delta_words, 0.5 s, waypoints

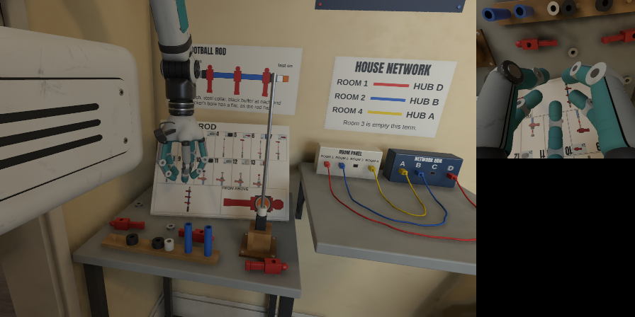R -127 249 613, 1 100 -1, -36 1 93, 35, tips 0 -26 146, 24 -8 146, 15 21 146, -15 20 146, -24 -8 146. Base. Camera 422, 2 31 95, 100 -5 0

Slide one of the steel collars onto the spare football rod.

R left 39 down 118 away 13 cw 1 open 1t500500500i500500500m500501500r500500500l500500500 B500500500
